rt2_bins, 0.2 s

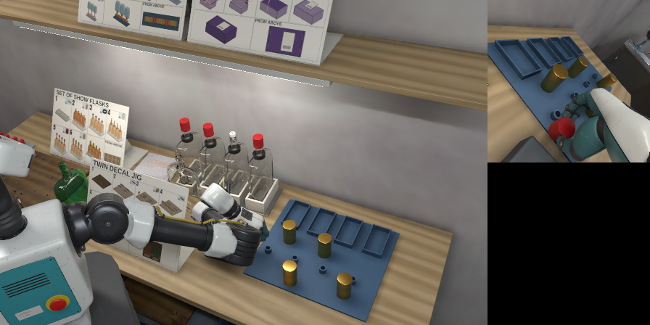R 202 -592 88, 0 0 -100, -52 -85 0, 28, tips 15 24 124, 24 68 125, 7 67 126, -10 42 56, -22 42 51. Base. Camera -814 -246 1328, 72 -24 -65, -38 -92 -8

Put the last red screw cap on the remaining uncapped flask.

0 144 124 141 128 128 147 222 128 128 128 128 128 128 128 128 128 128 128 128 128 128 128 128 128 128
